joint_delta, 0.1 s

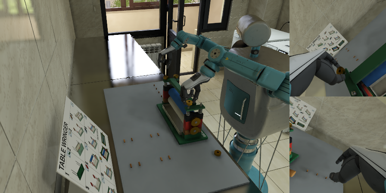R joints 112 96 -79 131 79 -68 54, 447 -372 183, 18 21 -96, 97 -20 14, 21, tips 15 22 124, 15 72 126, 6 43 74. L joints 134 41 -97 113 84 -83 72, 510 148 228, -1 1 -100, -100 0 1, 12, tips 16 -28 124, 16 -66 125, 6 -44 64. Torso joints 240. Base. Camera 889 865 713, -21 -84 -50, -97 25 -2

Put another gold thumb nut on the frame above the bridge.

R500500500500500500500501t500500500m500500500 L494502497507492504506488t501488497i501512497m500500500
